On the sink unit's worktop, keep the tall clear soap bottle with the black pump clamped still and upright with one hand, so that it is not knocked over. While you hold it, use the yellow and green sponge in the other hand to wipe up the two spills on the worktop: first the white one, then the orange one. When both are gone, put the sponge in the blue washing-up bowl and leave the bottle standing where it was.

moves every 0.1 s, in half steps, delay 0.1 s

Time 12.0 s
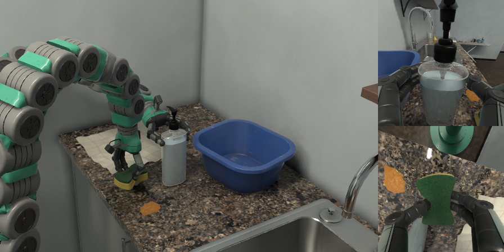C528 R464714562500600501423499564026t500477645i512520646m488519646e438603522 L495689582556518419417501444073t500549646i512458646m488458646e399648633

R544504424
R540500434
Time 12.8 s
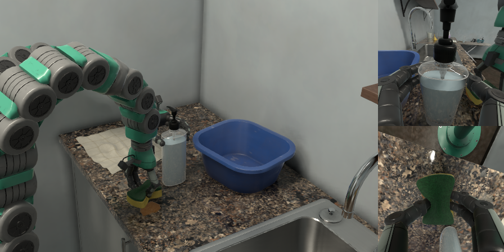C528 R472714548500600501423500564026t500477645i512520646m488519646e444602509 L495689582556518419417501444073t500549646i512458646m488458646e399648632

R514504491
R528508477497500500500
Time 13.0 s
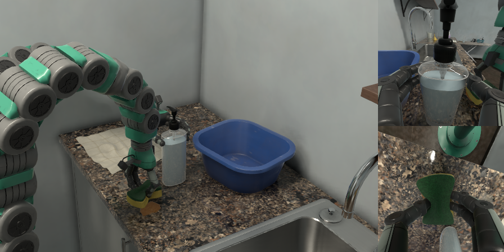C528 R473714547500600500423500564026t500477645i512520646m488519646e445603509 L495689582556518419417501444073t500549646i512458646m488458646e399648632

R536518471
R536528471
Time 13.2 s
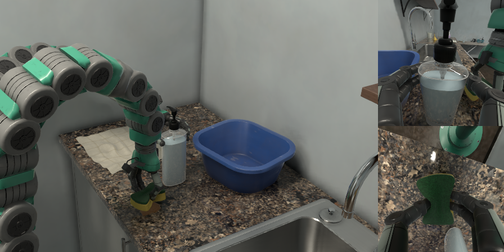C528 R478717543500600499423501564026t500477645i512520646m488519646e448604508 L495689582556518419417501444073t500549646i512458646m488458646e399648633

R524536479
R509538490
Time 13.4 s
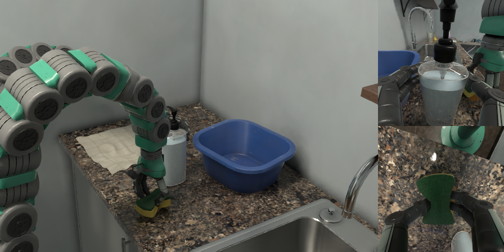C528 R480720542500600499423500564026t500477645i512520646m488519646e452606507 L495689582556518419417501444073t500549646i512458646m488458646e399648633

R493524499
R478508504
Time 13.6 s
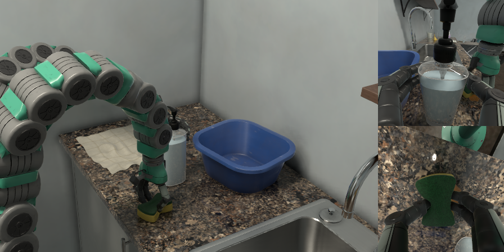C528 R479722542500600499423501564026t500476645i512519646m488519646e452607508 L495689582556518419417501444073t500549646i512458646m488458646e399648633

R466504518
R462502528
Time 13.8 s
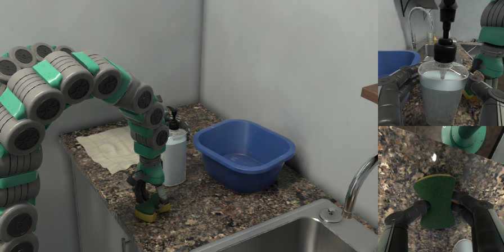C528 R476723543500600499423501564025t500476645i512519646m488519646e450607509 L495689582556518419417501444073t500549646i512458646m488458646e399648632

R471500533
R483500528
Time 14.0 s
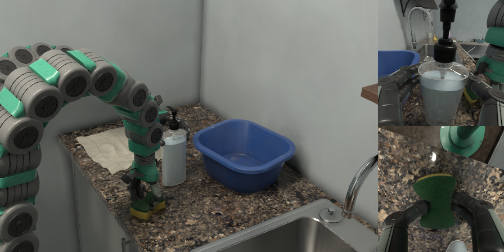C528 R473723546500600499423501564025t500476645i512519646m488519646e447607512 L495689582556518419417501444073t500549646i512458646m488458646e399648632

R504502514
R521502500
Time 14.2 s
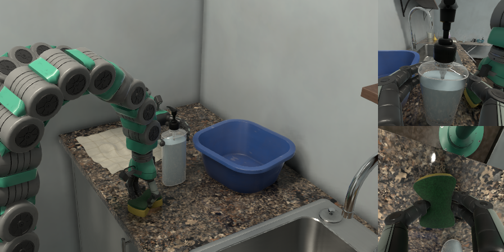C528 R473723548500600499423501564025t500477645i512519646m488519646e447607513 L495689582556518419417501444073t500549646i512458646m488458646e399648632

R533500487
R535500475
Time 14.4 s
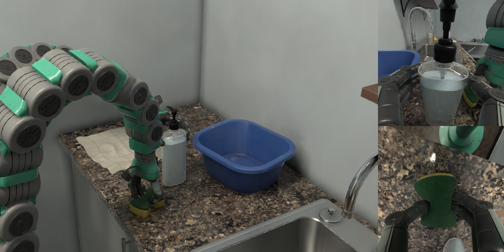C528 R477723546500600499423501564025t500477645i512519646m488519646e450607512 L495689582556518419417501444073t500549646i512458646m488458646e399648633

R528500471
R514502475
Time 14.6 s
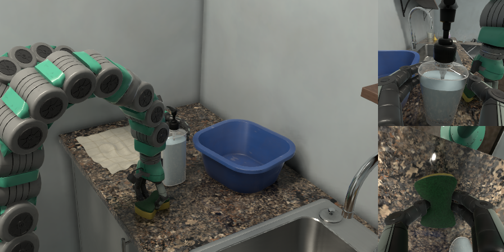C528 R480723544500600499423500564025t500477645i512519646m488519646e452608509 L495689582556518419417501444073t500549646i512458646m488458646e399648633

R487502491
R464500511
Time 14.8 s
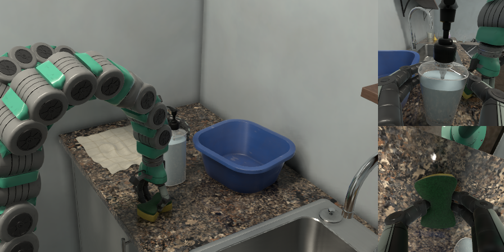C528 R479723542500600499423501564025t500477645i512519646m488519646e452607508 L495689582556518419417501444073t500549646i512458646m488458646e399648633

R459500528
R470500537
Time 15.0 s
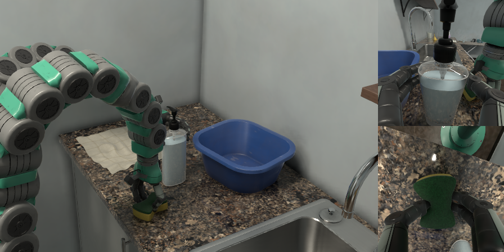C528 R475723545500600499423501564025t500477645i512519646m488519646e448607510 L495689582556518419417501444073t500549646i512458646m488458646e399648632

R501500520
R531500495
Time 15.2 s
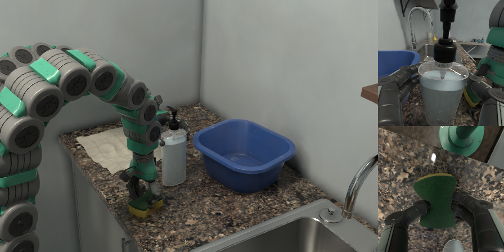C528 R474723547500600499423501564025t500477645i512519646m488519646e448607512 L495689582556518419417501444073t500549646i512458646m488458646e399648632

R539500474e526502480
R533498463e518500473
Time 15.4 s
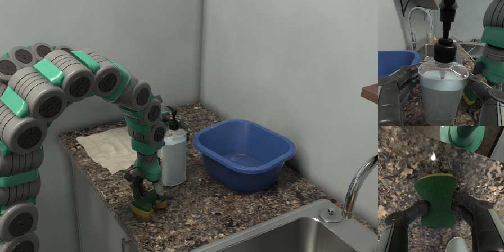C528 R478723545500600499423501564025t500477645i512519646m488519646e451608510 L495689582556518419417501444073t500549646i512458646m488458646e399648633

R518482471e503490473
R505464486e489480477
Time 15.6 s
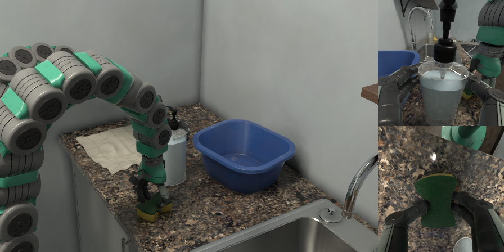C528 R481721541500600499423500564025t500476645i512519646m488519646e452607507 L495689582556518419417501444073t500549646i512458646m488458646e399648633

R498446490e480472474
R495440488e476470470
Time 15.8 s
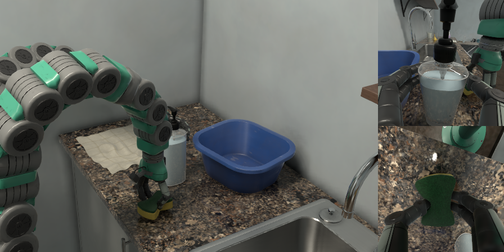C528 R480714540501600500423501564025t500476645i512519646m488519646e450604504 L495689582556518419417501444073t500549646i512458646m488458646e399648633

R495450488e480476474
R495468488e488484481
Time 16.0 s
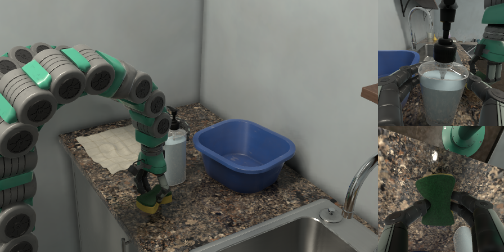C528 R479709538500600499423501564025t500476645i512519646m488519646e447601501 L495689582556518419417501444073t500549646i512458646m488458646e399648633

R500482494e494492492
Re499496499
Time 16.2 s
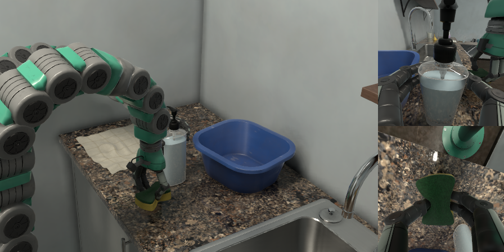C528 R479708538500600499423501564025t500476645i512519646m488519646e446600500 L495689582556518419417501444073t500549646i512458646m488458646e399648633

hold
hold
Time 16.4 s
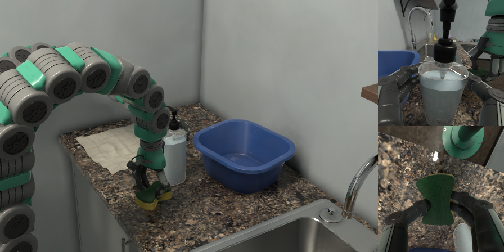C528 R479708538500600499423501564025t500476645i512519646m488519646e446600500 L495689582556518419417501444073t500549646i512458646m488458646e399648632

R507484498500498500500
R515464498501496499500
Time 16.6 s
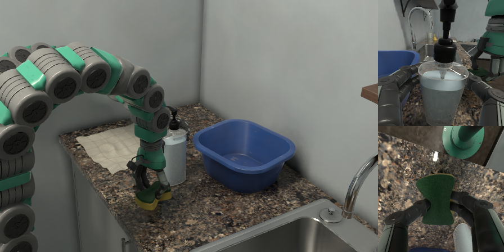C528 R480707538500600499423501563025t500476645i512519646m488519646e447600499 L495689582556518419417501444073t500549646i512458646m488458646e399648633

R524442497501494496500
R530426497502492494500
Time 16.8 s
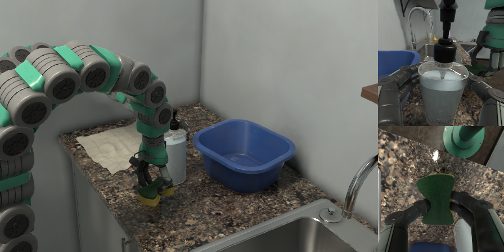C528 R483698538502600500421502561025t500476645i512519646m488519646e446597497 L495689582556518419417501444073t500549646i512458646m488458646e399648632

R538414502504490493500
R549412508504490493500
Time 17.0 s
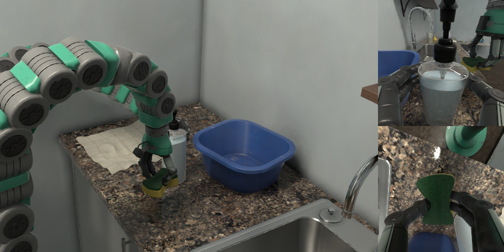C528 R487691538504600502419503559025t500476645i512519646m488519646e445594494 L495689582556518419417501444073t500549646i512458646m488458646e399648632

R558420522502488491500
R566432537504486490500
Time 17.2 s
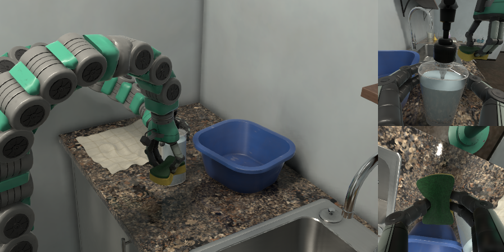C528 R493682540507600503417504556025t500476645i512519646m488519646e447592494 L495689582556518419417501444073t500549646i512458646m488458646e399648632

R571450552504486490500
R575470564504488490500
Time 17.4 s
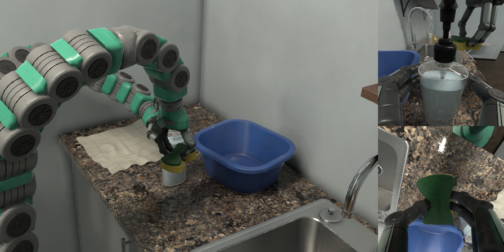C528 R500676545510599505414506551025t500476645i512519646m488519646e450592497 L495689582556518419417501443073t500549646i512458646m488458646e399648633

R577486573505488488500
R574496576505486488500
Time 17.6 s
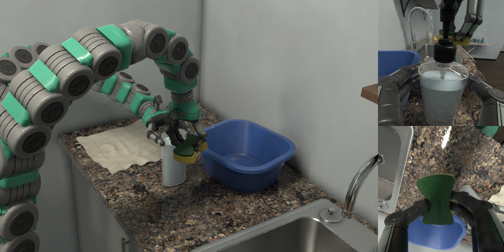C528 R511674554514599508412509546025t500476645i512519646m488519646e455593504 L495689582556518419418501443073t500549646i512458646m488458646e399648633

R571504579504486490500
R573502581506488490500
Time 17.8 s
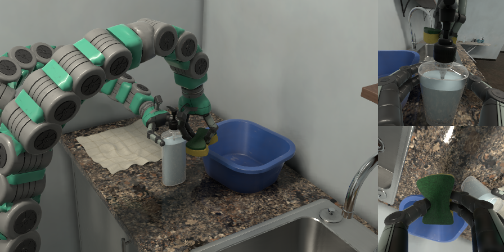C528 R516673560516598509410511543025t500476645i512519646m488519646e460596511 L495689582556518419418501443073t500549646i512458646m488458646e399648632

R573506581506488490500
R573504578505488488500
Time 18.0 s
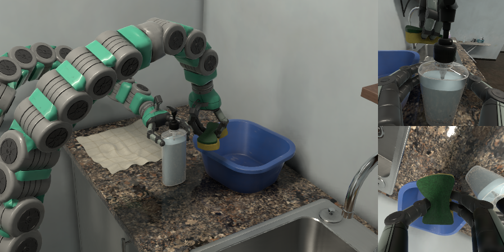C528 R526674571519597513409513538025t500476645i512519646m488519646e465600518 L495689582556518419418501443073t500549646i512458646m488458646e399648632

R571510579505488488500
R571516576505488488500
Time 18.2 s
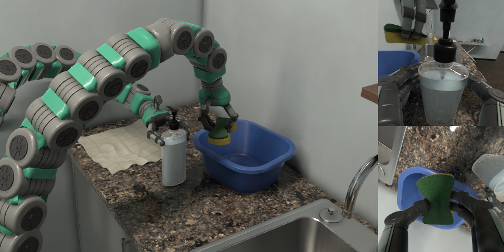C528 R532674577521597514408515536025t500476645i512519646m488519646e469604526 L495689582556518419418501443073t500549646i512458646m488458646e399648633

R567530572505488488500
R561544567505488488500
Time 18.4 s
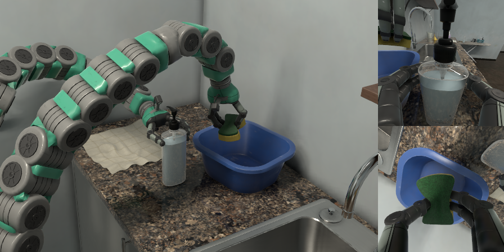C528 R541678586524595517407518531025t500476645i512519646m488519646e473610533 L495689582556518419418501443073t500549646i512458646m488458646e399648632

R553560555506488490500
R542576543505490491500
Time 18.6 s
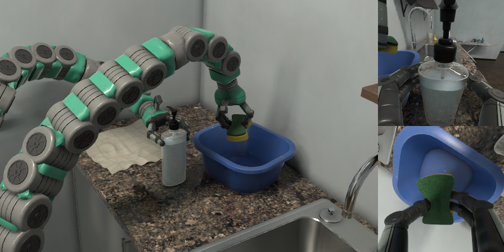C528 R545682591526595519406520528025t500476645i512519646m488519646e477616538 L495689582556518419418501443073t500549646i512458646m488458646e399648633

R529584531504492493500
R523588523504494493500
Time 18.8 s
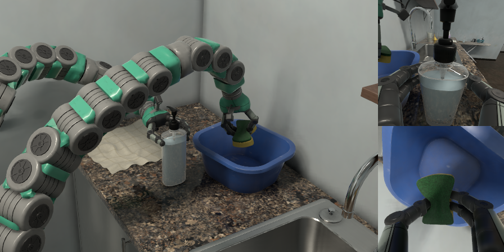C528 R548691594528594521406522525025t500476645i512519646m488519646e480621540 L495689582556518419417501444073t500549646i512458646m488458646e399648633

R518588516504494493500
R513592512502494494500
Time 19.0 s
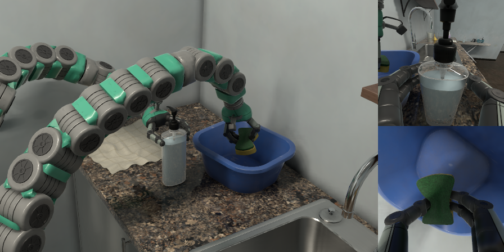C528 R551702596530593523406524523025t500476645i512519646m488519646e482625541 L495689582556518419417501444073t500549646i512458646m488458646e399648633

R512588511503494497500
R511582512503494497500
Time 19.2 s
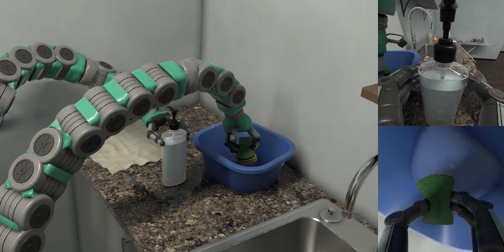C528 R552711597530592524406525521025t500476645i512519646m488519646e484629541 L495689582556518419417501444073t500549646i512458646m488458646e399648633

R506564508
R506538505503498497500
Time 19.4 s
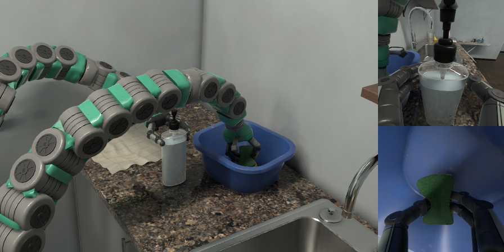C528 R553717598530592525406526520025t500476645i512519646m488519646e485633542 L495689582556518419417501444073t500549646i512458646m488458646e399648633

R504518501
hold
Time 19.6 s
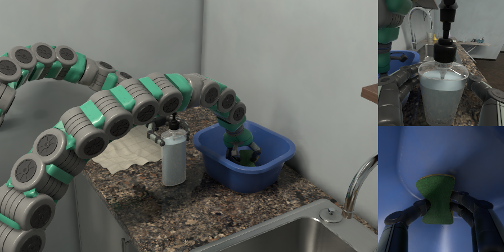C528 R553719599531592526406526520025t500476645i512519646m488519646e486634542 L495689582556518419417501444073t500549646i512458646m488458646e399648633

hold
hold
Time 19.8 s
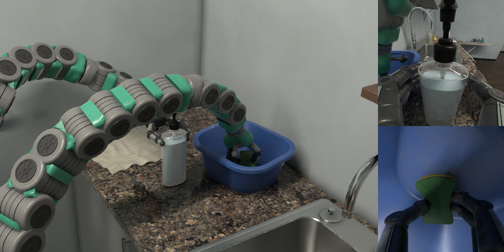C528 R554719599531592526406526520025t500476645i512519646m488519646e486634542 L495689582556518419417501444073t500549646i512458646m488458646e399648632

Rt500508498i500494499m500494499 Lt500493500i500506500m500506500
R500498500t500495500i500508501m500508501 Lt500499500i500501500m500500501
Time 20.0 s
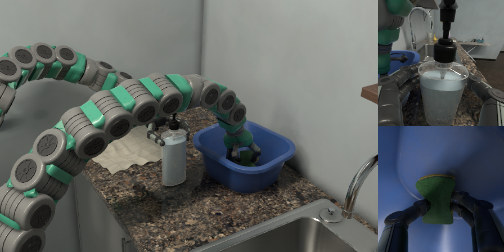C528 R554719599531592526406526520026t500476645i512519646m488519646e486634542 L495689582556518419417501444073t500549646i512458646m488458646e399648633

Rt500479501i500524501m500524501 Lt500501500i500499500m500499500
R499496501t500476500i500527500m500527500 L497500503t500502500i500499500m500499500
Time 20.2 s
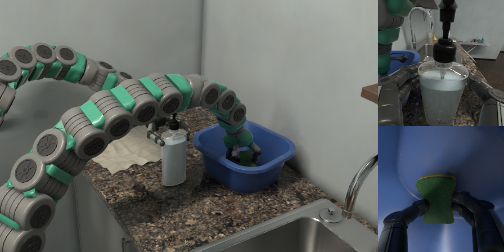C528 R554718598531592526406526520053t500463646i512533647m488534648e486634542 L495689582556518419417501444077t500550646i512456646m488456647e399648632

R496484499t500479499i500525498m500524498 L488494516504500504500t500502500i500498500m500498499e495476506
R494466495t500488499i500514499m500513499 L478488531509500508500t500502500i500498500m500498500e486456509
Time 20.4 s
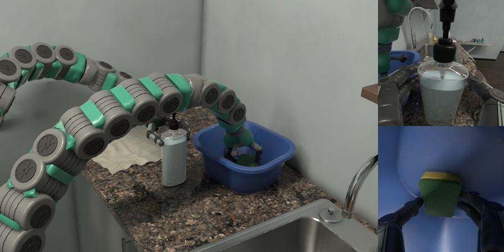C528 R553717599531592526406526520075t500453646i512545647m488545647e485633542 L494688583555519419417500444079t500551646i512456647m488455647e399647633

R491442492t500496500i500505500m500504500 L471480541516500512500t500508500i500489500m500489500
R488426489t500501500i500499500 L469474547522500517500t500513500i500484500m500485500
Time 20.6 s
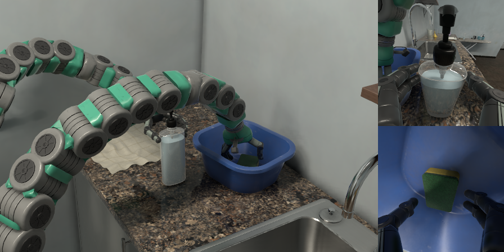C528 R552711598531591526406527520086t500448645i512551646m488550647e484629540 L490686588555526420417500444083t500554646i512453647m488452647e396640634

R487418488 L469472547528500520500t500516500i500481500m500482500
R487414488m500499500 L473472540530500521500t500517500i500482500m500485500
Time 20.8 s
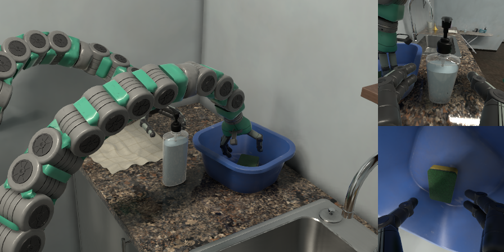C528 R551702596531591526406526520083t500449645i512550646m488550647e482625538 L487684593553538424418500443105t500564646i512441647m488441647e394631633

R485410490 L476472533530500521500t500509501i500485500m500486500
R484412488 L480472528530500521500t500505500m500490499
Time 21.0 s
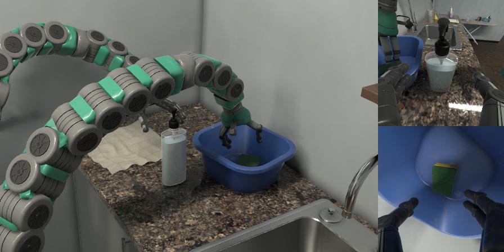C528 R549693595531591526406526520082t500450645i512549646m488549647e479620537 L484681597549550429418500443125t500573646i512430647m488432647e394623629

R485418490 L483474525528502520500t500503500m500494500
R488424489 L486476522527502518500t500502499m500498500
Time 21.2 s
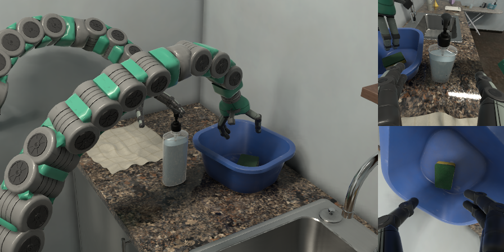C528 R547681594531591526406527520082t500450645i512549646m488549647e477615535 L482678601544563436417500444126t500575646i512426647m488426646e395616625

R493442493 L490482515519500514500
R493464496 L494488510513500509500
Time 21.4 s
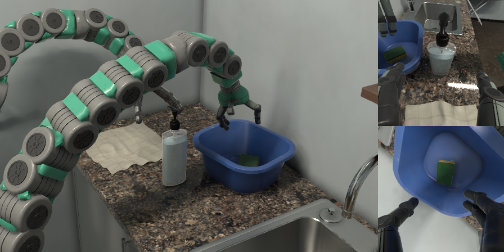C528 R546676593531591526406526520082t500450645i512549646m488549647e475613535 L481676602541568439418500443126t500575646i512426647m488426647e396611621

R496482499
L500498500501500501500
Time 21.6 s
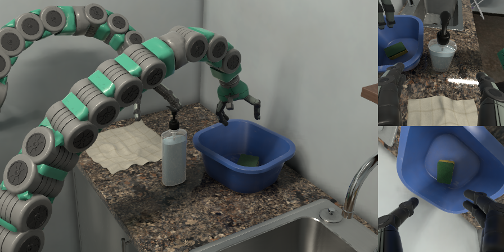C528 R546674593531591526406526520082t500450645i512549646m488549647e475612535 L481676603540571441417500444126t500575645i512426647m488426647e397610620

hold
hold
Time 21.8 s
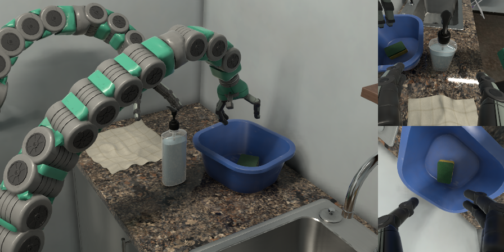C528 R546674593531591526406526520082t500450645i512549646m488549647e475612535 L481676603540571442418499443126t500575645i512426647m488426647e397610620

hold
hold
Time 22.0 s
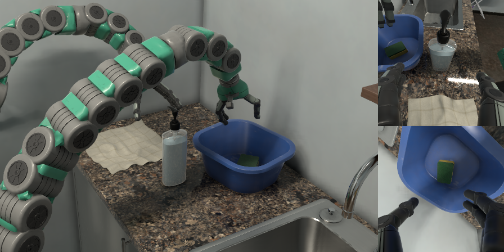C528 R546674593531591526406526520082t500450645i512549646m488549647e475612535 L481676603540571441418499443126t500575645i512426647m488426647e397610620

hold
hold
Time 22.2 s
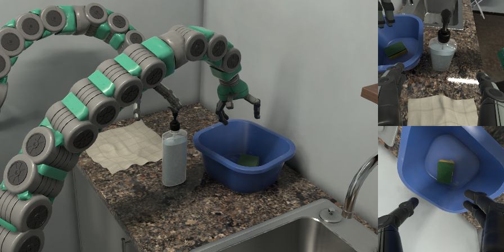C528 R546674593531591526406526520082t500450645i512549646m488549647e475612535 L481676603540571441418499443126t500575645i512426647m488426647e397610620

hold
hold
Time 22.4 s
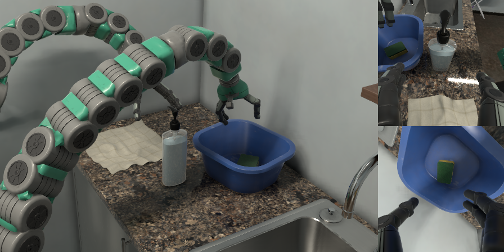C528 R546674593531591526406526520082t500450645i512549646m488549647e475612535 L481676603540571441418499443126t500575645i512426647m488426647e397610620

hold
hold
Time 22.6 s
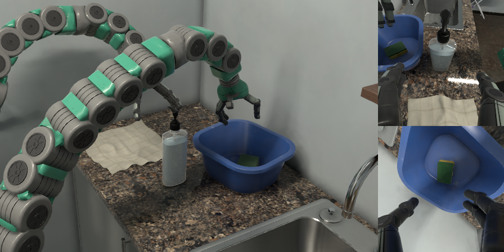C528 R546674593531591526406526520082t500450645i512549646m488549647e475612535 L481676603540571441418499443126t500575645i512426647m488426647e397610620

hold
hold
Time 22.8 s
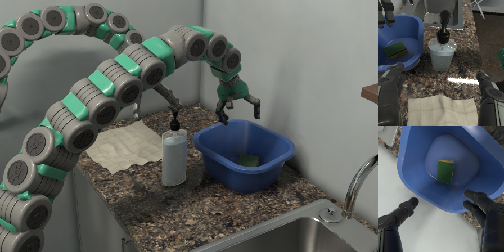C528 R546674593531591526406526520082t500450645i512549646m488549647e475612535 L481676603540571441418499443126t500575645i512426647m488426647e397610620

hold
hold
